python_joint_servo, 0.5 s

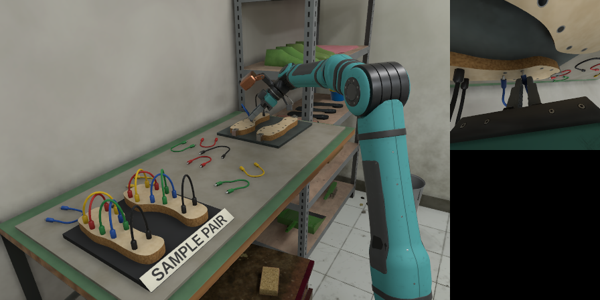R joints 44 17 84 47 73 -89, 750 -447 68, 60 39 -70, -55 84 0, 11. Camera 47 670 490, 56 -73 -39, -81 -58 -6
arm.servo_j([0.767, 0.304, 1.469, 0.822, 1.268, -1.562])
arm.gripper.move(0.011)

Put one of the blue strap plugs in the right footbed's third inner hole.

arm.servo_j([0.779, 0.301, 1.475, 0.820, 1.274, -1.572])
arm.gripper.move(0.009)
